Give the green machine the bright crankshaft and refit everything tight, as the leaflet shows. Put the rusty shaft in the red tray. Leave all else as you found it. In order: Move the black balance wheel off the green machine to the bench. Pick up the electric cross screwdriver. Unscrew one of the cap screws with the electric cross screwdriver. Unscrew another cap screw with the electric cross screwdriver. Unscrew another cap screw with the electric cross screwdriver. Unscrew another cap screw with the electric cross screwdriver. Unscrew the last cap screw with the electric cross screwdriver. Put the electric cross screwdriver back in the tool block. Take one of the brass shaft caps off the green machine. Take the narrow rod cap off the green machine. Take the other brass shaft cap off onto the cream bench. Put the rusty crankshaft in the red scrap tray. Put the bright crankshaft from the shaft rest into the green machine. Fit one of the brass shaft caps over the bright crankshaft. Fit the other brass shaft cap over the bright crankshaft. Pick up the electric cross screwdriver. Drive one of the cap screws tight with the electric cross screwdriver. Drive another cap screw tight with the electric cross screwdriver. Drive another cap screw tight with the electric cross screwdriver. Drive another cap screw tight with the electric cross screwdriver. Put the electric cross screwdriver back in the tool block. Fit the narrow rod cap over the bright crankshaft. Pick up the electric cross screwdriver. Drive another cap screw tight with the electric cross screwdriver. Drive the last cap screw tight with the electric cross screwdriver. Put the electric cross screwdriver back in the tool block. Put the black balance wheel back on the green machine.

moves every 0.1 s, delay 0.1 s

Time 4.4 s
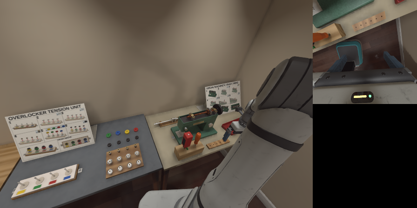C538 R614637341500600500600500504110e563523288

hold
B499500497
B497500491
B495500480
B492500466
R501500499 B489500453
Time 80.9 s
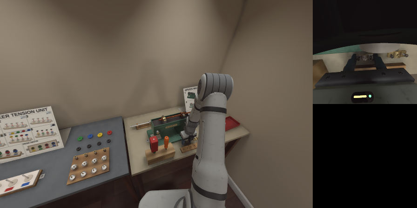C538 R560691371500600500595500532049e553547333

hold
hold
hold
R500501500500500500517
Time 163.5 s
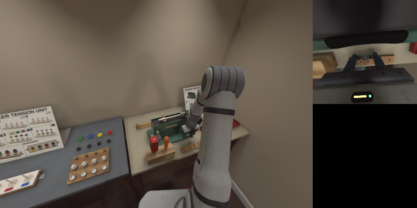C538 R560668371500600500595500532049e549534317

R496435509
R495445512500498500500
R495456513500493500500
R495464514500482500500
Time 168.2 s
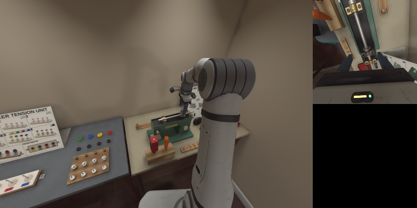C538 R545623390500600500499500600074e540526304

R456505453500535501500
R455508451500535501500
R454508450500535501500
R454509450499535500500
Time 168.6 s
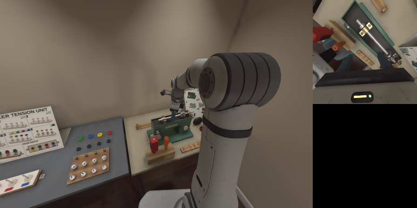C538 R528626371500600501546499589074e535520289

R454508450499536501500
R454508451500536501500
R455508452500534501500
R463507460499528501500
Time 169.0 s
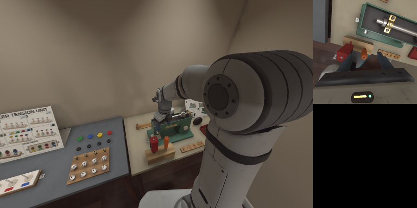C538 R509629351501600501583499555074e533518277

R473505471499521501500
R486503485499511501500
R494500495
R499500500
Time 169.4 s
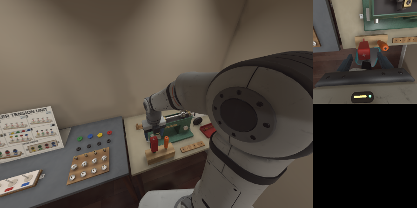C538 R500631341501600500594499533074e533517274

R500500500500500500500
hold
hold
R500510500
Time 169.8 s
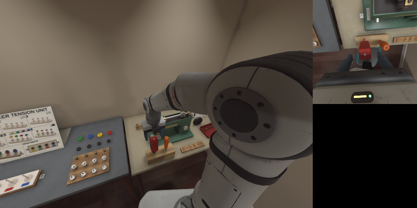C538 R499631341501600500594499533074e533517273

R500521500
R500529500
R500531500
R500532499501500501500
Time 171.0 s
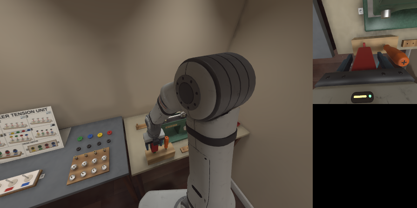C538 R500655341500600501594500533074e525521290

R500499500500500500460
R500500500
R500500500500500500465
hold
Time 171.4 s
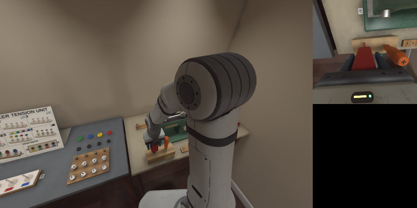C538 R500655341500600501595500532052e525521290

hold
hold
hold
hold
R500491500
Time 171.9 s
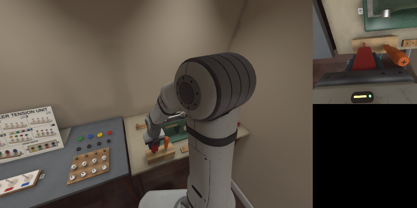C538 R500655341500600501595500532042e525521290

R500481500
R500472500
R500469500
R500467500
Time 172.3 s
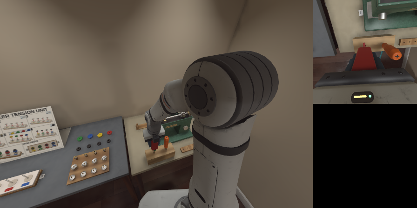C538 R500645341500600501595500532042e529519282

R500465500
R501456501
R502445503
R507436506
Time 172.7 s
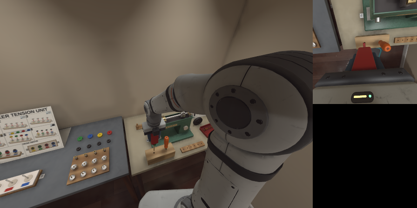C538 R500628341500600501595500532042e534517271

R512434510
R519436518
R525441525
R533450534
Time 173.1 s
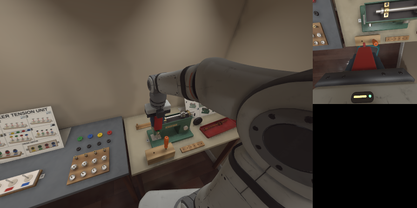C538 R507602348499600501595500532042e538517264

R540460540
R545474545
R548484548500500499500
R550494550
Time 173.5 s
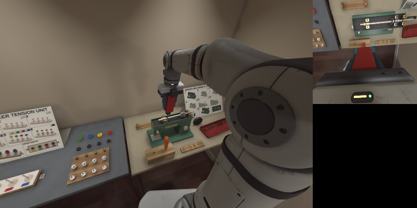C538 R524590365499600500595501532042e537517273

R551501551
R551507550500500499500
R549510548
R541510540
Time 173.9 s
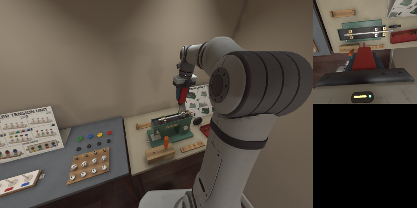C538 R544591384499600499595501532042e540521292

R531507530
R517503516
hold
hold
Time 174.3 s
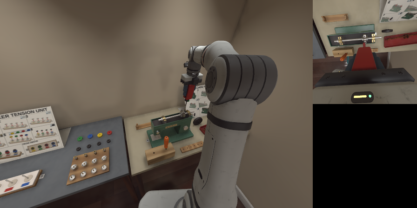C538 R552593392500600500595500532042e543524300

hold
R500507500
R501512500
R500510500
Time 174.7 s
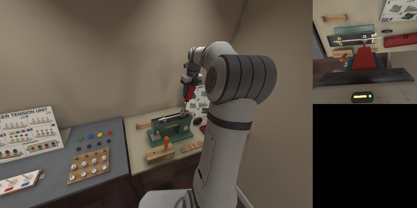C538 R552596392500600500595500532042e543524301

R500503500
hold
hold
hold
R501502499
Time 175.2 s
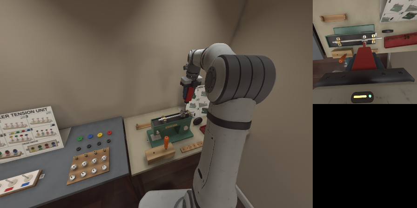C538 R552597393500600500595500532042e543524301

R501505499
R501508499
R500509500
R500510500
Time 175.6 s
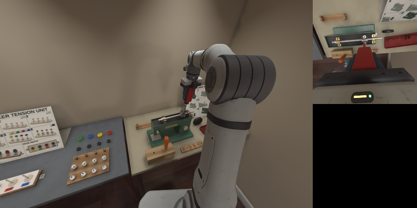C538 R553599393500600501595500532042e543524301

hold
hold
R501509501
R501508501
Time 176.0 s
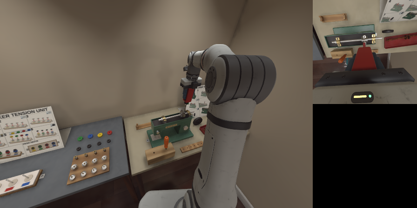C538 R552599393500600501595500532042e543524301

hold
hold
hold
R500508500
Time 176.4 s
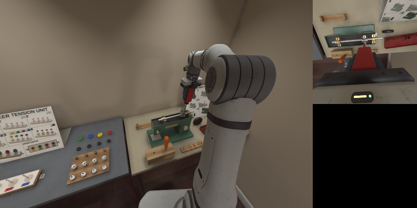C538 R553599393500600501595500532042e543524301

hold
hold
hold
R501508501
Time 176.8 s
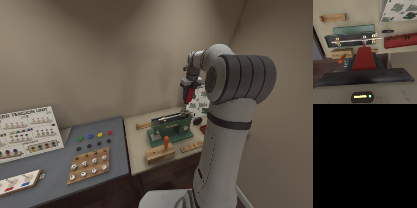C538 R552599392500600501595500532042e543524301

hold
hold
R500508500
hold
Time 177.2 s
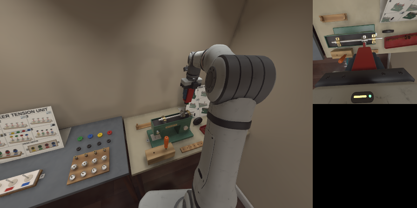C538 R553599393500600500595500532042e543524301

hold
R501508501
hold
hold
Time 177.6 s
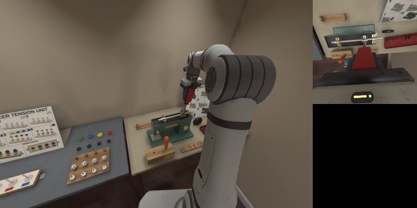C538 R553600393500600500595500533042e543524301

hold
R500507500
hold
hold
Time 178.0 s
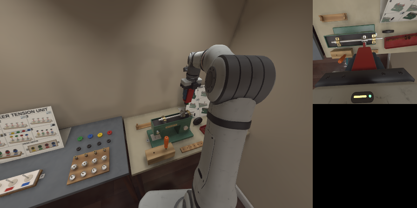C538 R552600393500600501594500533042e543524301

hold
hold
hold
hold
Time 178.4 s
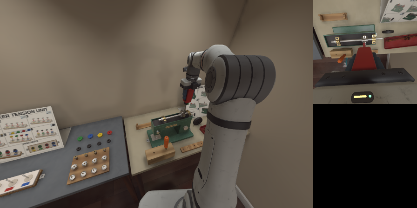C538 R552600393500600501594499535042e543524301

R501508501
hold
hold
R501501500499497500500
R500495502499493500500
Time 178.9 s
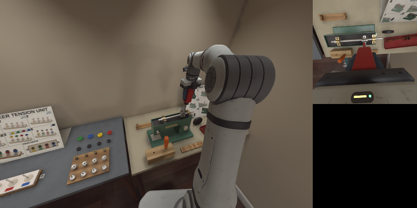C538 R552600393500600500594500535042e543524302

R497490509500496500500
R494488516501503500500
R493495519500506500500
R494503518500506500500
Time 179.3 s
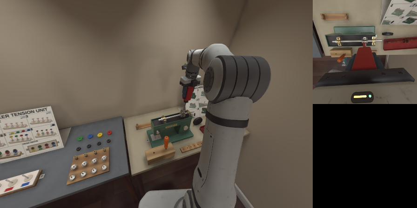C538 R551597397500600500593500536042e543526306

R496504511500504500500
hold
hold
hold
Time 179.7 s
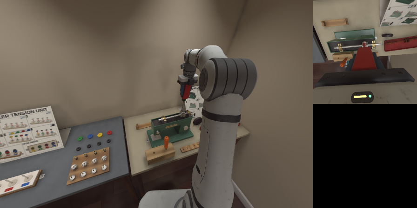C538 R550598401500600500595500532042e542528308

R500500500
R500503500
R500506499
R500508500
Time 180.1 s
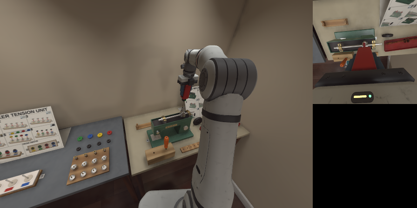C538 R550599401500600500595500532042e542528308

R500511500
hold
R500510501
hold
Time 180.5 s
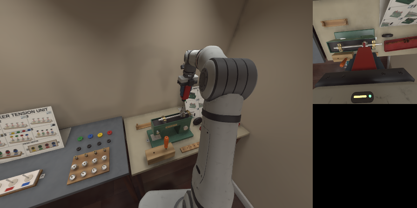C537 R550599401500600501595500532042e542528309

R500509501
hold
hold
hold
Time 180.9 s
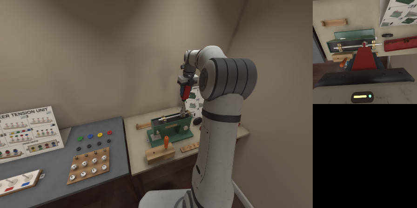C538 R550599401500600500595500532042e542528309

hold
hold
hold
hold
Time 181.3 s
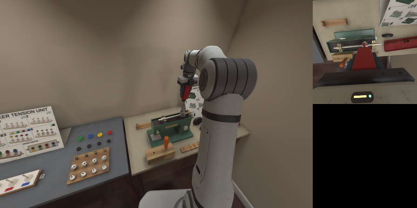C538 R550599401500600500595500532042e542528309

hold
R500509501
hold
hold
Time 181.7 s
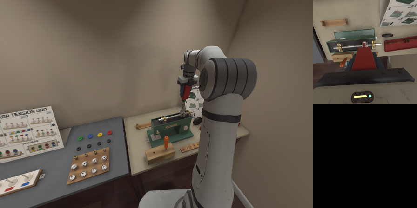C538 R550599401500600500595500532042e542528309

hold
hold
hold
hold
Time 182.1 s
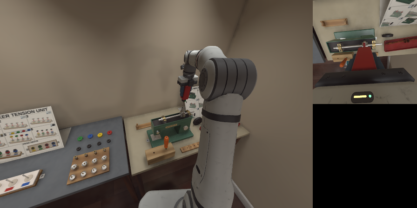C538 R550600401500600500595500532042e542528309

hold
hold
R500507500
hold
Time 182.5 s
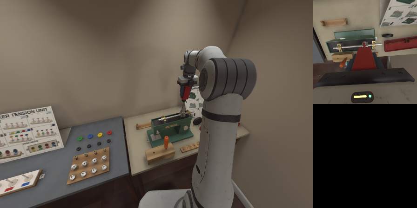C538 R550600401500600500595500533042e542528309

R501508500
R501508501
hold
hold
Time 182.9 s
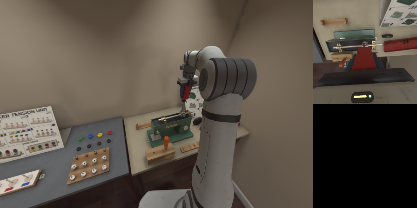C538 R550600401501600500594499534042e542528309

R501497500500497500500
R500485500500492500500
R497472496
R492469489500498500500
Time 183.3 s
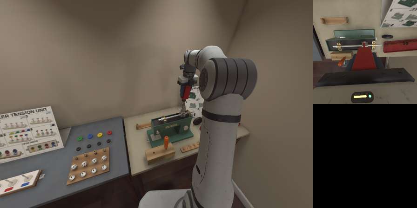C538 R550597400500600500592500540042e542527307

R482486479500501500500
R474508470
R466524461500502500500
R464530457
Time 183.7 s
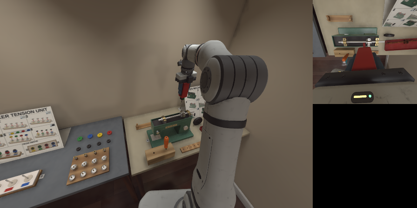C538 R542594391500600500592499540042e539523296

R462533455499502500500
R462534455499502501500
R462534455500502501500
R463534456500502501500
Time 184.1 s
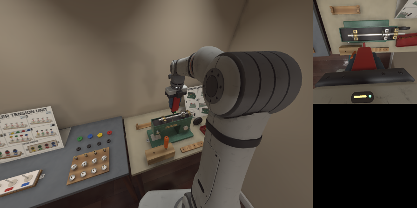C538 R526608373500600500593500537042e536519284

R462534456
R462534456499502500500
R462533456
R464532457500502501500
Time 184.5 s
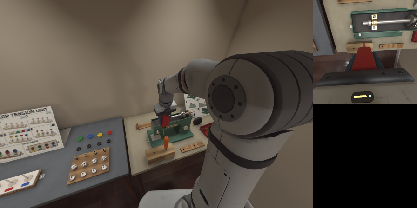C538 R511623355501600500594499534042e534518277

R470527465
R478519474
R488510487
R495503496
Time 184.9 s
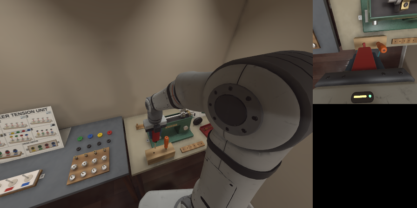C538 R500633342500600501594500533042e532518275

hold
hold
hold
R501505499
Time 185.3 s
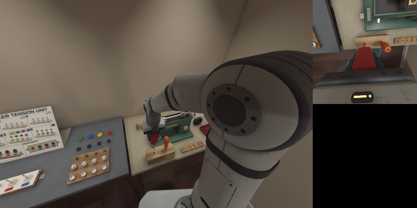C538 R499634342500600500594500533042e532518275

R502511498500501500500
R502514498
R501513499
R500516500
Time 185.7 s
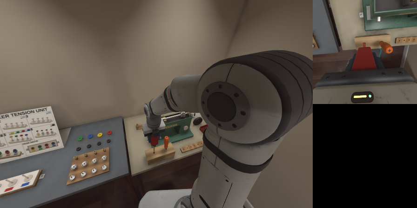C538 R500639341500600500595500532042e531518278

R500520500
R500524500
R500526500
R500525500
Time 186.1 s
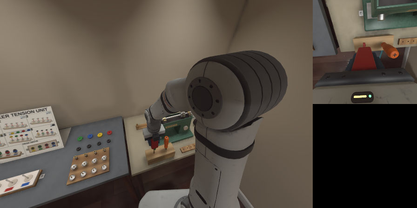C538 R500649341500600500595500532042e527520286

R500521500
R501511500
hold
R501499500
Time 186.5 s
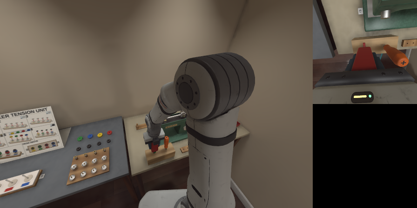C538 R500655341499600500595501532042e525522290

hold
R500500500500500499528
hold
hold
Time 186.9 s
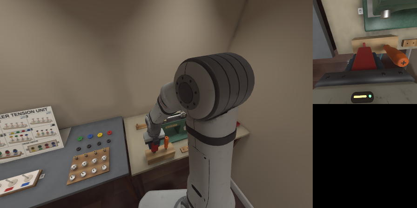C538 R500655341500600500595500532046e525522290

hold
hold
hold
hold
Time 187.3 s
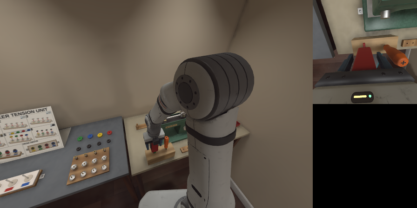C538 R500655341500600500595500532070e525522290

hold
R500491500
R500481500
R500472500
R500470500
R500469500
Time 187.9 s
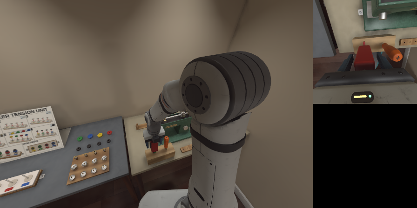C538 R500647341500600500595500532070e528519283

R501467500500500500540
R501457500
R501446500
R503438502
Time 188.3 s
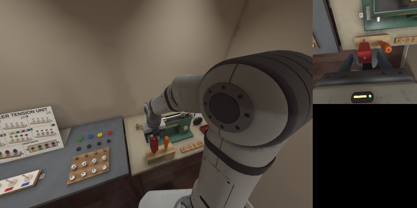C538 R500631341500600500595500532070e534517271

R506434505
R511434509
R517435513
R525441520
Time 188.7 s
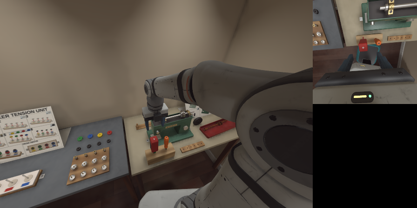C538 R503604344500600501595500532079e539517262

R533447527
R541458534
R547468539
R552481542
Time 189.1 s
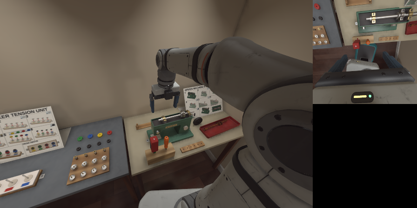C538 R517584355499600500595501532110e538517266

R554491544
R555500544
R555505545
R555511544
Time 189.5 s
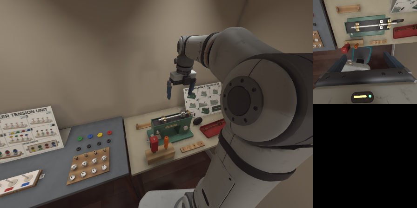C538 R538580372499600500595501532110e539518281

R555516544
R554521543
R553525542
R551531540
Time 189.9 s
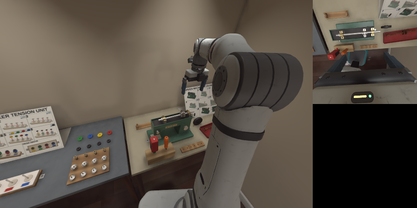C538 R560586389499600500595501532110e546524300

R548536539
R545543536
R541549534
R537555530
